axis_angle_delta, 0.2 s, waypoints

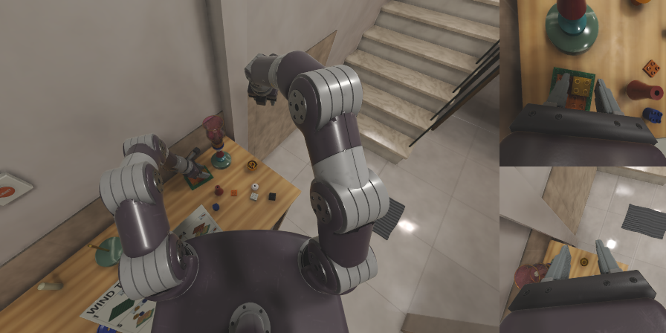R 617 -78 423, 52 -17 -84, -29 -96 1, 48. L 527 218 53, 29 -42 -86, -82 -57 0, 48. Base. Camera 13 -1 911, 53 -2 -85, -3 -100 0

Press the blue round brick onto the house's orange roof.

right position: -1.4 1.6 -2.0; rotation: 0.10 0.12 0.99 4.6; gripper: 5.1
left position: 0.0 0.2 2.6; rotation: -0.09 0.16 0.98 0.5
base: 0.0 0.0 0.0
